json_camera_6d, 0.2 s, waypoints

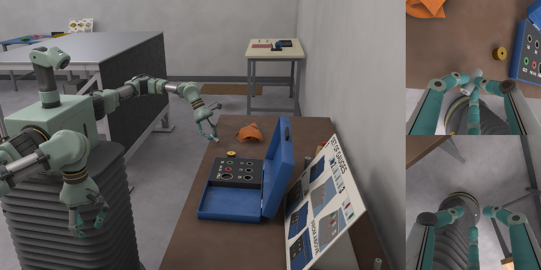R -313 245 934, 3 91 41, -93 17 -31, 39, tips 0 -28 146, 24 14 147, -24 14 147. L 50 4 1659, 43 90 -4, 48 -27 -84, 13, tips 0 10 144, 16 -7 147, -14 -7 147. Base. Camera 735, -4 -91 -40
{"right": {"position": [-0.313, 0.245, 0.934], "rotation": [0.355, 0.368, -0.859, -0.934, 0.173, -0.312], "gripper": 0.039, "thumb": [0.000, -0.028, 0.146], "index": [0.024, 0.014, 0.147], "middle": [-0.024, 0.014, 0.147]}, "left": {"position": [0.050, 0.004, 1.659], "rotation": [0.764, -0.342, 0.547, 0.477, -0.272, -0.836], "gripper": 0.013, "thumb": [0.000, 0.010, 0.144], "index": [0.016, -0.007, 0.147], "middle": [-0.014, -0.007, 0.147]}, "base": [0.000, 0.000, 0.000]}

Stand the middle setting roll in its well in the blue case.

{"right": {"position": [-0.313, 0.245, 0.934], "rotation": [0.355, 0.369, -0.859, -0.934, 0.173, -0.312], "gripper": 0.039, "thumb": [0.000, -0.028, 0.146], "index": [0.024, 0.014, 0.147], "middle": [-0.024, 0.014, 0.147]}, "left": {"position": [0.056, -0.001, 1.653], "rotation": [0.845, -0.315, 0.432, 0.426, -0.090, -0.900], "gripper": 0.000, "thumb": [0.000, 0.003, 0.141], "index": [-0.006, 0.001, 0.135], "middle": [0.008, 0.000, 0.135]}, "base": [0.000, 0.000, 0.000]}
